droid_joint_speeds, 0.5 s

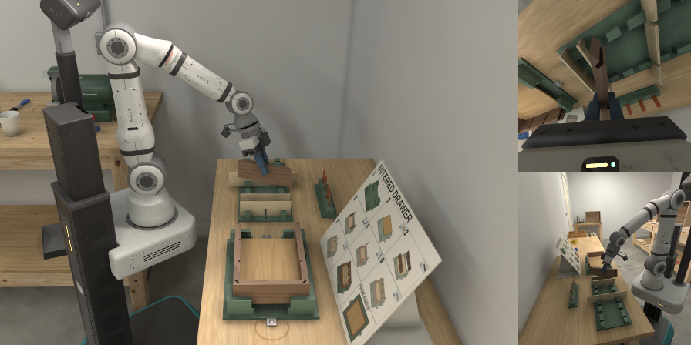R joints 30 -10 136 -19 35 44, 353 -217 978, 20 -33 -92, 87 50 1, 15. Torso joints 400. Camera -509 -1266 1717, 55 68 -48, 78 -62 1

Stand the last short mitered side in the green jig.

[0.04, 0.06, -0.11, -0.20, 0.25, 0.75, 1.00, 0.000]
